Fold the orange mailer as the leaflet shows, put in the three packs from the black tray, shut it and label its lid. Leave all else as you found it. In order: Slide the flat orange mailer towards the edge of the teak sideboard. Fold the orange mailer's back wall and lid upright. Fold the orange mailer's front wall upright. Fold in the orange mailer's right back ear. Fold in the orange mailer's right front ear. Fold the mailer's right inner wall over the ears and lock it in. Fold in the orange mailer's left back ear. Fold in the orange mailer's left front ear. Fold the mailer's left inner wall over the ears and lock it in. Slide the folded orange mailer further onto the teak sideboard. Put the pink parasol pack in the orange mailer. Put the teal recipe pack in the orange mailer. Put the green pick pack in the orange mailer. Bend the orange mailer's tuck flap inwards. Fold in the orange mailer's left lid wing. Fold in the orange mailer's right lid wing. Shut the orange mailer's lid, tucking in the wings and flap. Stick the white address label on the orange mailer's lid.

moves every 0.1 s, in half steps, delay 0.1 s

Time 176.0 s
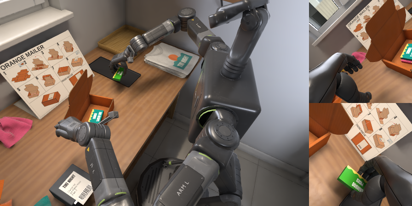C547 R468684473501600504401500513037t516519624i521571625m504570625r487569621l472567609e554615514 L443664355480597514578524442062t515492624i521415625m504414625r488414622l474418611e506615263

R465500380500494500500e403496449 Ll499499499
R465502380498496502500 Le500496502
R467508380500496500500 Ll500499500
R463496382500496502500 Ll499494498
R467506380
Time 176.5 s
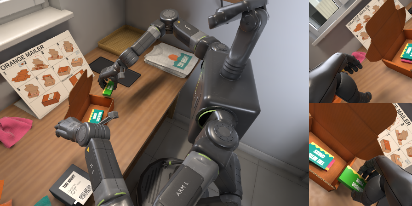C547 R458684443500600504400500507037t516519624i521571625m504570625r487569621l472567609e530614500 L443664355480597514578524442062t515492624i521415625m504414625r488414622l474418611e506614263

R465506382498498502500t499514498 Ll499499499
R465512384498496502500e429516407
R467526408 Ll500499500
R473544448500498500500 Ll499494498
R482556484
